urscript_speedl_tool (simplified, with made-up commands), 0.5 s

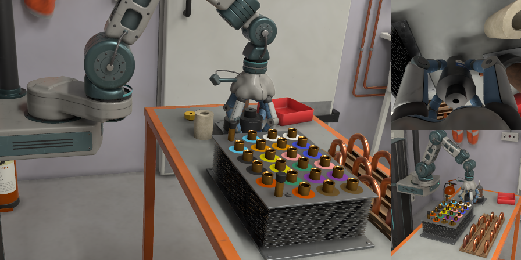R 165 471 1173, 0 100 0, 65 0 76, 61, tips 0 -40 157, 40 0 158, 0 40 157, -40 0 157. Base. Camera 531, 2 38 93, 100 -6 0

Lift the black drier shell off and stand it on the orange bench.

speedl(in_tool([0.000, 0.000, -0.001, 0.00, 0.00, 0.01]), a=5)
rq_move(125)
set_thumb([0.000, -0.028, 0.003])
set_index([0.032, -0.001, 0.003])
set_middle([0.000, 0.031, 0.003])
set_ring([-0.030, -0.001, 0.003])
set_base([0.000, 0.000, 0.000])
